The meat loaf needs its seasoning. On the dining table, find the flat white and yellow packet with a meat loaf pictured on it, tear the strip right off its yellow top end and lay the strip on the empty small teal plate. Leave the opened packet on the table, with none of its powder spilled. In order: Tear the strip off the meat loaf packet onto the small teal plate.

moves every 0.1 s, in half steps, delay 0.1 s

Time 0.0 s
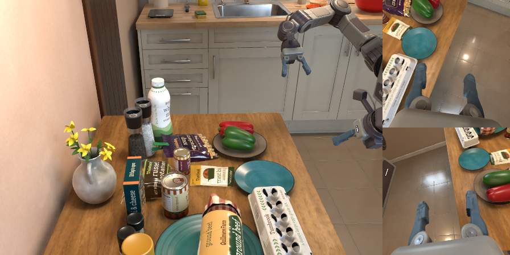C530 R592624551508561421400504493072e646586623 L600629447480578560598513516072e651560445

hold
B505502500
B516508500
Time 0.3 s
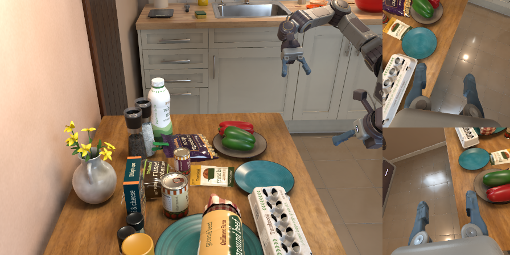C530 R592624551508561421400504493072e645586623 L600629447480578560598512516072e651560445

B530516500
B540522500
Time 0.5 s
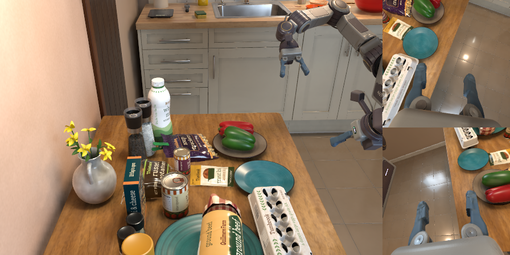C530 R589624549508561421400504493072e643587622 L597629445480578560598512516072e649560444

B544523500
B539520500
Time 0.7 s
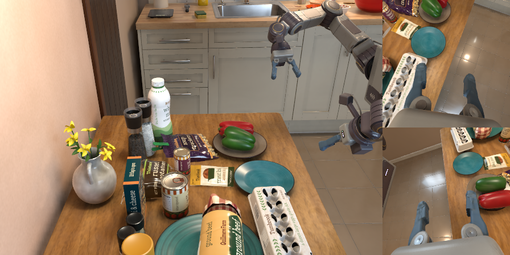C530 R579624544508561421400504493072e635587617 L587629440480578560598513516072e641560440

B527514500
hold
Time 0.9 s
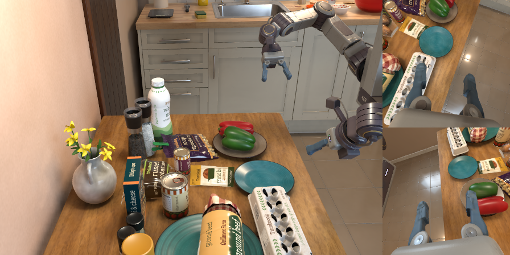C530 R571624540508561421400504493072e627586613 L579629436480578560598513516072e632560435

hold
hold
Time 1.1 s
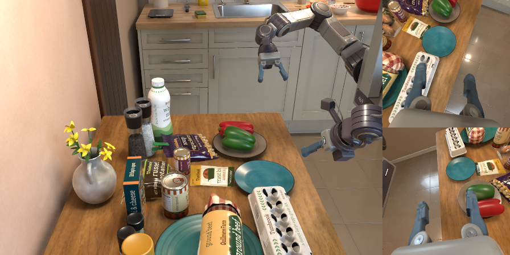C530 R570624539508561421400504493072e623586611 L578629435480578560598512516072e629560434

hold
hold
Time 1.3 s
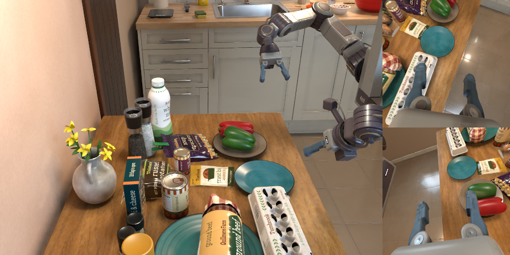C530 R570624539508561421400504493072e624586611 L579629435480578560598512516072e630560434

hold
hold
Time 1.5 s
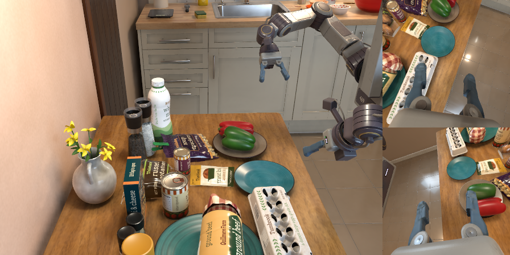C530 R570624539508561421400504493072e624586611 L578629435480578560598513516072e630560434

hold
R498500498500502498473 L494502503500498500484
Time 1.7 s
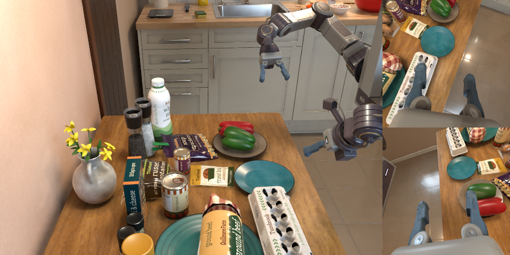C530 R570624539508561421400504493072e624586611 L578629435480578560598513516072e630560434

R493498491503512492500 L466516525500486498500
R485498485503522482500 L432532548499472494500
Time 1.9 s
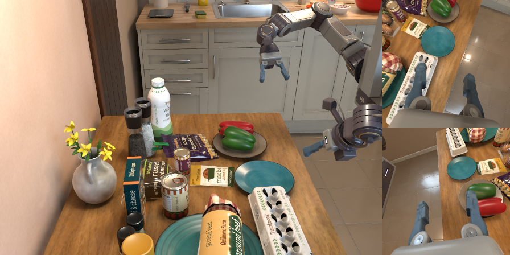C530 R570624539508561421400505494070e624586611 L578629435480578560598513517069e630560434

R480496478506532476500 L404544568499462492500
R476496476506536474500 L391550577497458492500
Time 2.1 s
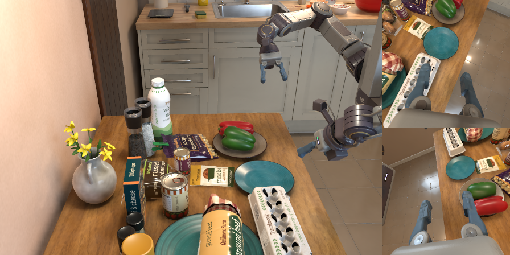C530 R568624537505562422401511502051e623586610 L570633441476579557596510527056e625561438

R478496474506538472500 L389552579497456492500
R478496474506538472500 L389552581497454492500
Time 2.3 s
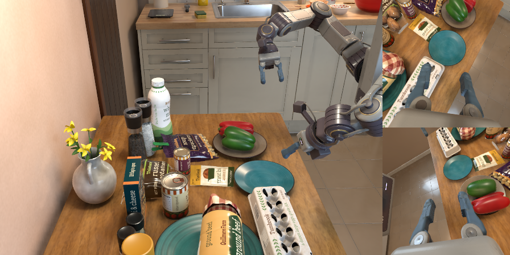C530 R567624536503563423402517510045e622586610 L563636445473580554593508535056e623562439

R478494474506538472500 L389552581497454494500
R476496474506538472500 L391552579497454494500e445540562
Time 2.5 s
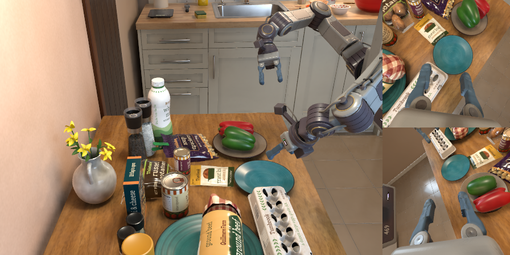C530 R565623533500565424405524521045e621585608 L555640452469581550588505546056e618564444

R476494474506536472500 L393554577499454494500e445546562
R476496476506536472500 L395558576499454494500
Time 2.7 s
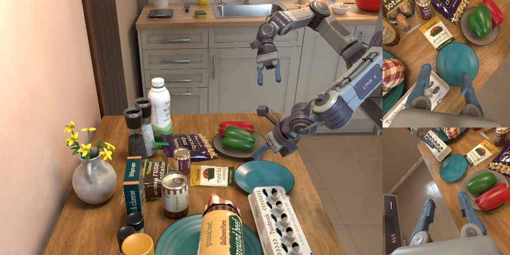C530 R563623531496567425412533533045e619584606 L544646459464583544580503559056e611569450

R478496476506536474500 L397564576499458494500e446558544
R478496476506538474500 L399568576498460496500e448562526
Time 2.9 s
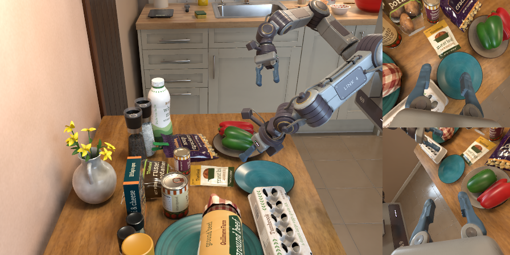C530 R561622529495568427416537540045e618584605 L537649463462583540575502566056e609571452

R478496474506538474500 L401572574498462496500e447570512
R478496474506538472500 L406574570498462496500e445580507
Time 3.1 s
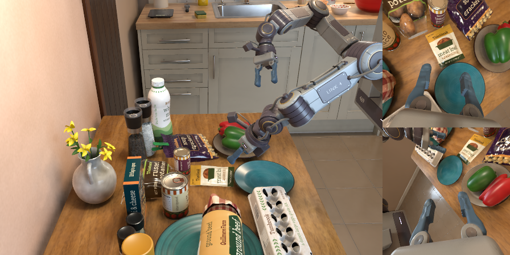C530 R560622527493570429424542549045e616583603 L529655469460584536568501574056e604577455

R478494474506538472500 L408576567497460494500e445596509
R480496476506536474500 L412572563498462496500e448606518
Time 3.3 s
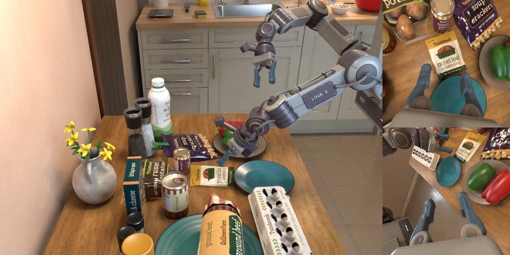C530 R558622525491572431433547558045e615582600 L522661475458586531560500580056e600583455

R485496483503526482500 L438552545498472498500e464584517
R491498489 L466528525500482500500
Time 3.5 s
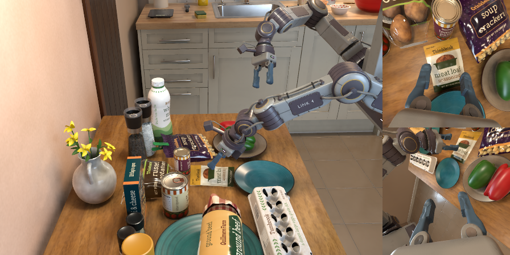C530 R556621523489574433443550565045e613581597 L515667480457587526552500586056e595591456

hold
hold
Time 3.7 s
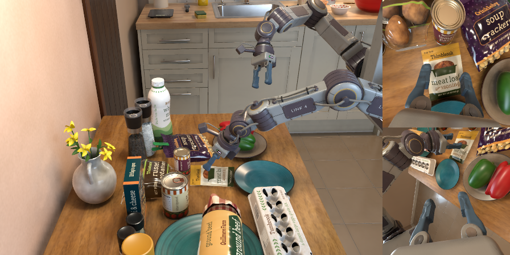C530 R555621523489574434447552567045e612580596 L512669482457587524548500588056e593597457

R500500500
hold
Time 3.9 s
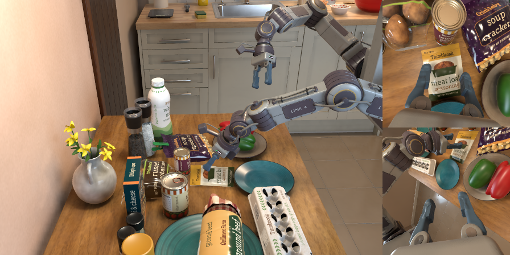C530 R555621522488574434447552567045e612580596 L512669482456587524547500588056e593597458

L494512501
L484536505
L479556506500498500500e480566498
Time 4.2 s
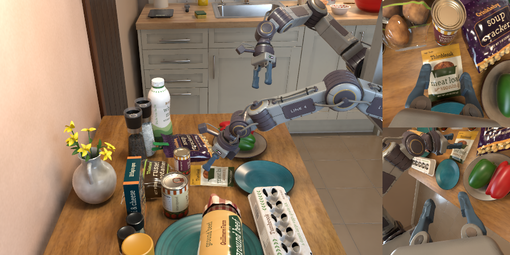C530 R555621522488574434447552567045e612580596 L512669482456587524547500588056e593598458

L481562506e482570498
L490556503e488556495
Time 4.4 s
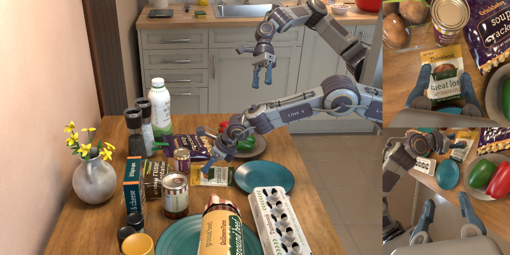C530 R555621522488574434447552567045e612580596 L510673483456587524547500588056e591603458

L496546500
L502532498
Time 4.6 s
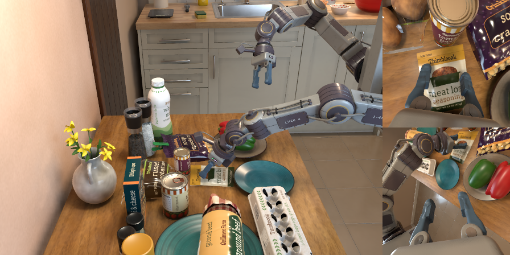C530 R555621522488574434447552567045e612580596 L509679483456587523546500589056e590609457

L502518498
hold
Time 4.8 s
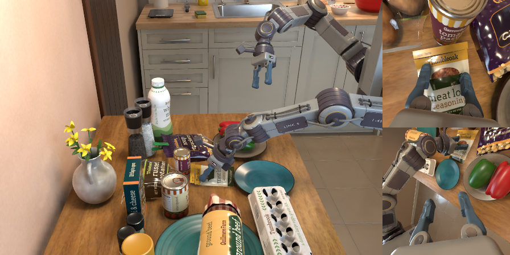C530 R555621522488574434447552567045e612580596 L509681483456587523546500589056e590610457

hold
hold
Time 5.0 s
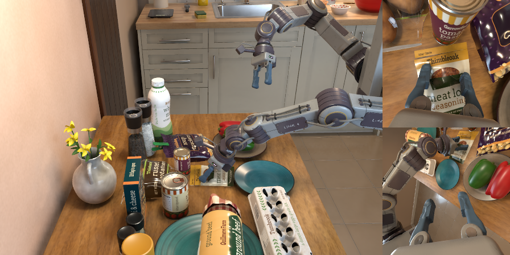C530 R555621522488574434447552567045e612580596 L509681483455586523546500589056e590610457

L500506498
L500504498500500500490
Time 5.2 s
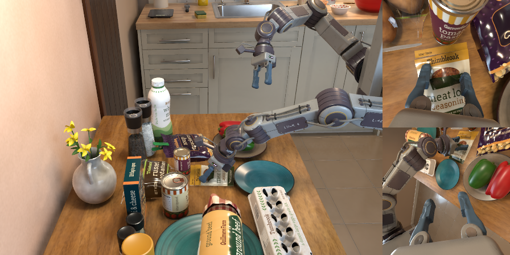C530 R555621522488574434447552567045e612580596 L509681483455586523546500589056e590610457

L500504498500500500490
L500504498500500500490
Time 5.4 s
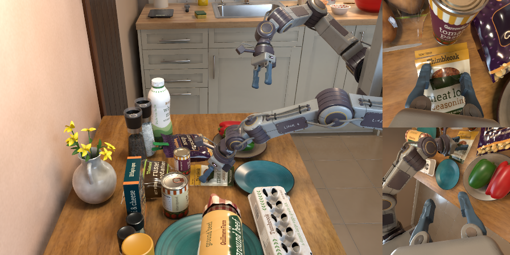C530 R555621522488574434447552567045e612580596 L509681483455586523546500589055e590610457

L502504500500500498490
L502504502500500498490
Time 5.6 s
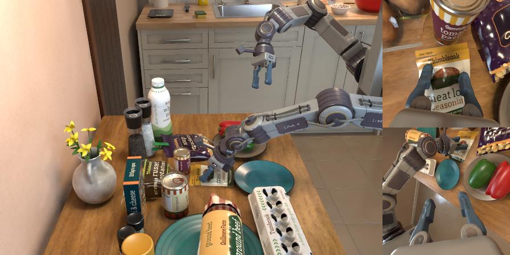C530 R555621522488574434447552567045e612580596 L509681483455586523546500589048e590610457

L502504502500500498490
L502504502500500500490
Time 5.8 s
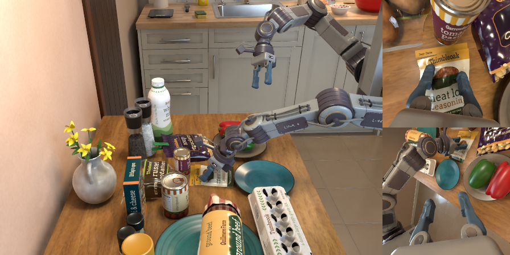C530 R555621522488574434447552567045e612580596 L509681483455586523546500589041e590610457

L502504502500500500490
L502506502500500500490
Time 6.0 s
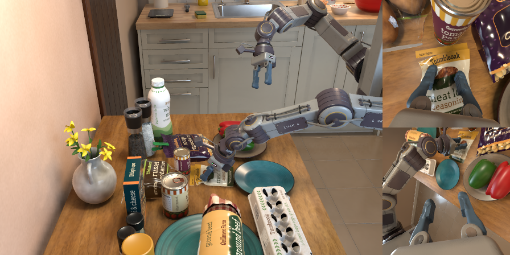C530 R555621522488574434447552567045e612580596 L509681483455586523546500589030e590610457

L502506500500500498490
L502504498500500498490
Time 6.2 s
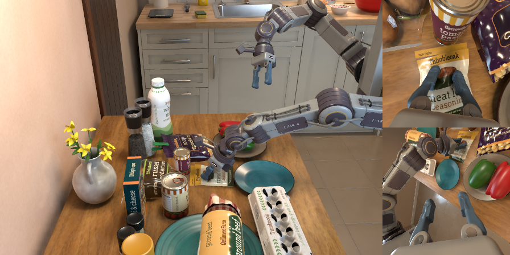C530 R555621522488574434447552567045e612580596 L509681483455586523546500589024e590610457

L502504500500500500490
L502504500500500500492
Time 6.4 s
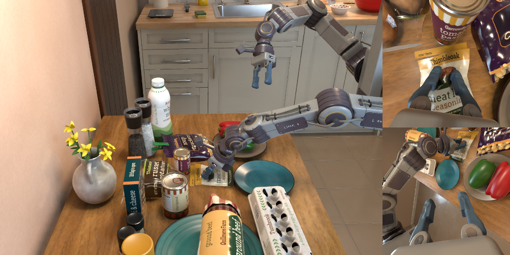C530 R555621522488574434447552567045e612580596 L509681483455587523546500589016e590610457

hold
hold
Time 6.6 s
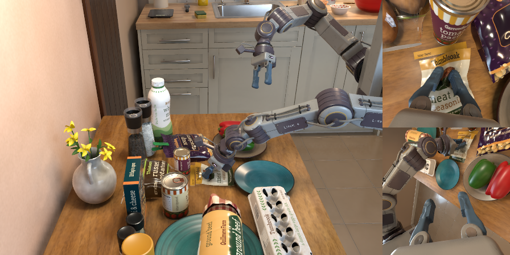C530 R555621522488574434447552567045e612580596 L509681483455586523546500589008e590610457

hold
hold
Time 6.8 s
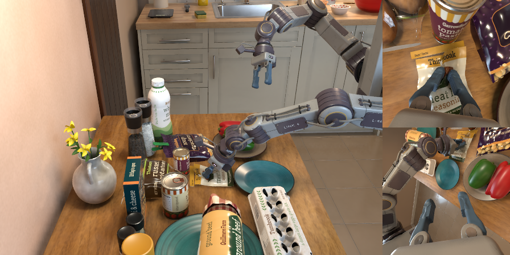C530 R555621523488574434447552567045e612580596 L509681483455586523546500589007e590610457

hold
R495502494 L504476498504504502500
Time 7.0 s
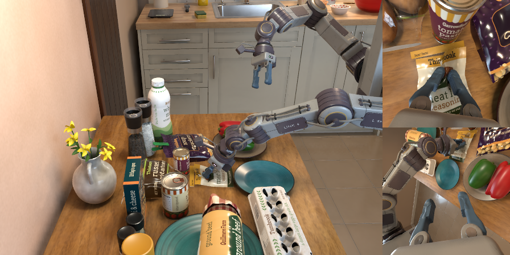C530 R555621522488574434447552567045e612580596 L509681483455586523546500589008e590610457

R491504487 L506448499507506507500
R486506481 L512422501511510511500
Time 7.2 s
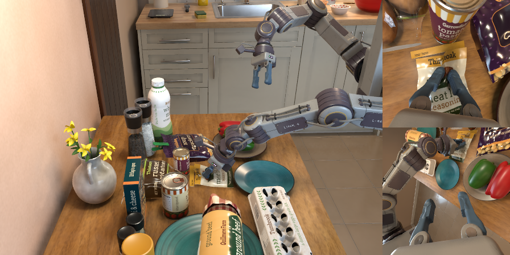C530 R555621522488574434447552567045e612580595 L509680483455586524546499589008e590607456

R484506481 L516414505515514515500
R482506480 L527414508518520520500
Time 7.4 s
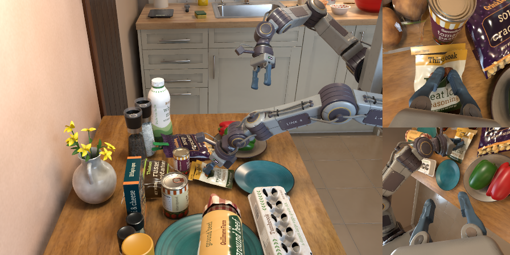C530 R554622520489574434447552567045e610580593 L510674483453584528549498587008e592600453

R484504481 L539416511524524524500
R484504481 L549420514528526528500
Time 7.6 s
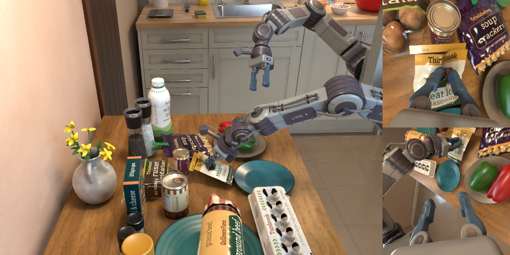C530 R553622519489574434447552567045e610580593 L511669483450581533552498585008e593597451

R484506481 L557424517530528529500
R484506481 L561436519530528529500
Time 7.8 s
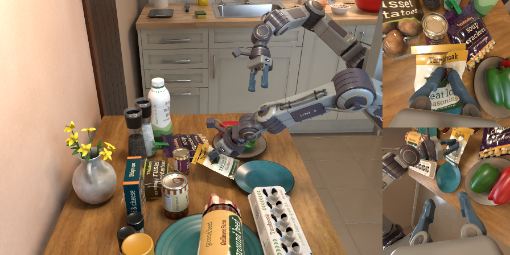C530 R552622518489574434447552567045e609581591 L515662484447574541558496581008e595591445

R484506481 L563446519530528529500
R484506481 L565458519532528531500
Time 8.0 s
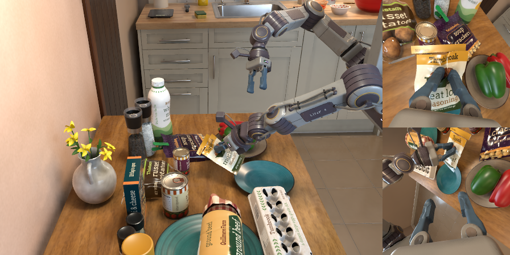C530 R550623516489574434447552567045e607581589 L520657486445566551564495576008e598587440

R484506481 L565466517532530531500
R484506481 L567472518532530531500
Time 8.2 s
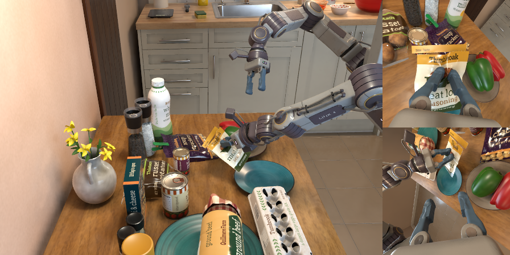C530 R549623515489574434447552567045e606581588 L525653487444557560570495571008e600585434

R482504480 L569476516532530531500
R482504480 L571476516532528531500
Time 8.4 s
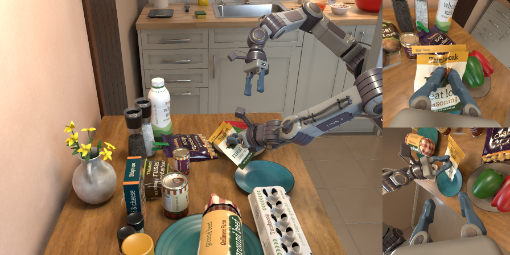C530 R548624513489574434447552567045e605581586 L530651489445547568576496565008e602586429

R484504481 L569478514530526529500
R489504485 L551484510522520522500
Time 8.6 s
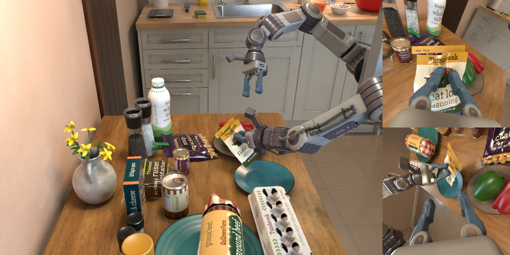C530 R546624511489574434447552567045e603582583 L537648490447534578582498557008e603590423

hold
hold
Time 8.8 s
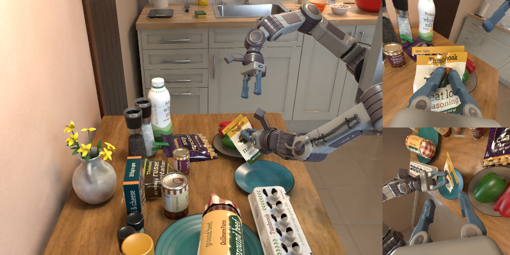C530 R545625510489574434447552567045e603582582 L541647491449526582585500552008e603592421

hold
hold
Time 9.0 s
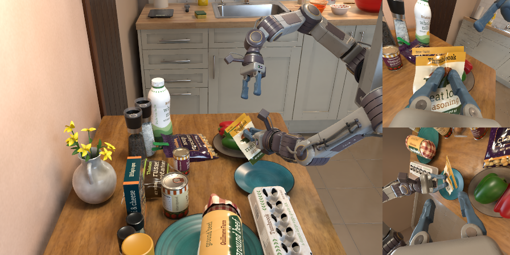C530 R545625510489574434447552567045e603582582 L542647491450525583586500551008e603592421

hold
R488522499489500491500
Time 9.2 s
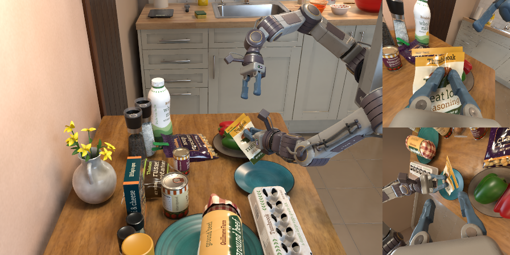C530 R545625510488574434447552567045e603582582 L542647491450524583586500551008e603592421

R476544496477500484500
R467562491470500479500
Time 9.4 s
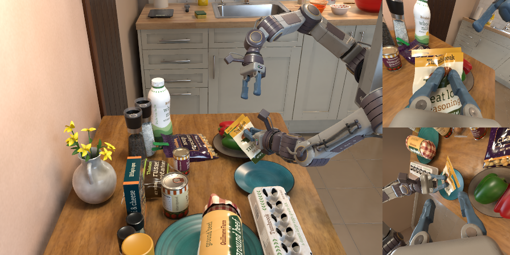C530 R545625510489573433447553566045e602583582 L542647491451524584586500551008e603592420

R469562485467500481500 L500498500
R478552480
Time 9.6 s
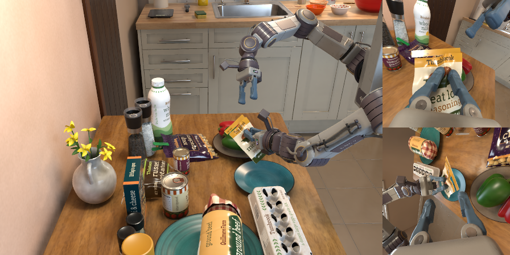C530 R542630509493569428450561562045e599588583 L542647491450524583586500551008e603592420

R486540477487500493500
R492530471 L500500500
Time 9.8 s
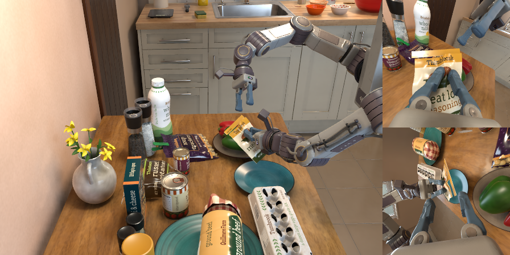C530 R539635507497562422454568556045e596596582 L542647491450524583586500551007e603592420

R497526470
R498520478
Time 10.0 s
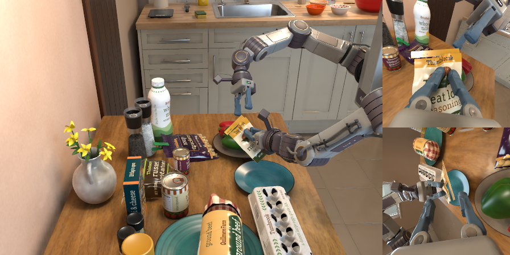C530 R539637505497561421454569555045e595597581 L542647491451524583586500551007e603592420

hold
hold
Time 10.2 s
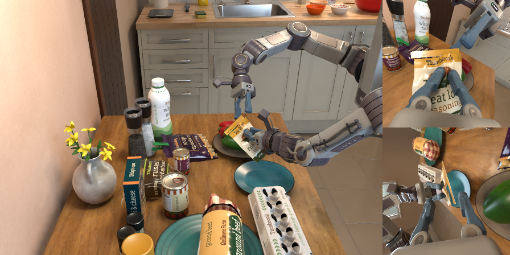C530 R539639503498561421454570555045e594598579 L542647491451524584586500551007e603592420

R500500498500502500460
R500500498500500500460
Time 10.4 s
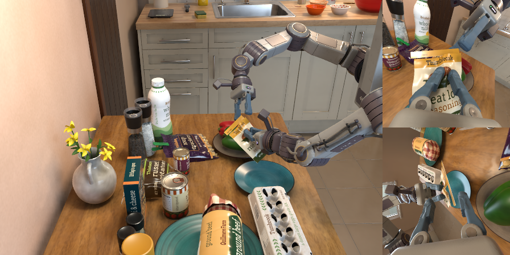C530 R539640503497561421454570555045e594598579 L542647491451524584586500551007e603592420

R500500500500500500460
hold
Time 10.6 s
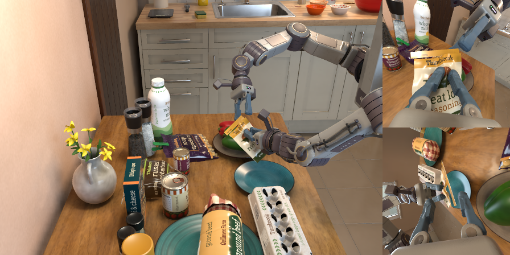C530 R539640502497561421454570555042e594598579 L542647491451524584586500551007e603592420

R500500500500500500461
hold
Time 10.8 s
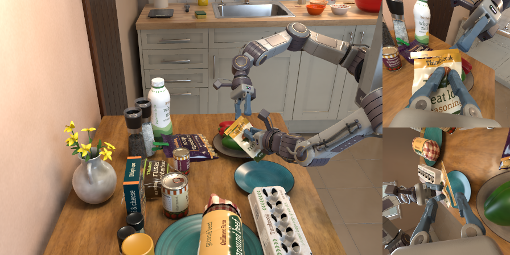C530 R539640503497561421454570555031e594598579 L542647491451524584586500551007e603592420

hold
hold
